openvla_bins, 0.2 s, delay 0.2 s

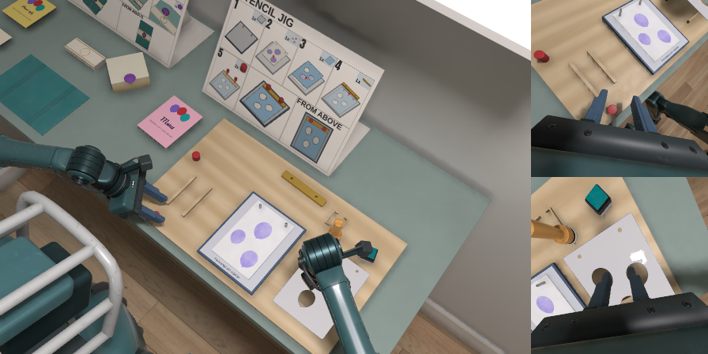R 128 220 1147, 14 41 90, 54 73 -41, 30. L -236 69 1206, 55 45 71, -1 85 -53, 42. Base. Camera 1151, 4 -51 -86

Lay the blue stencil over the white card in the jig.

105 113 135 128 128 128 57 124 130 132 129 134 130 98 128 128 128
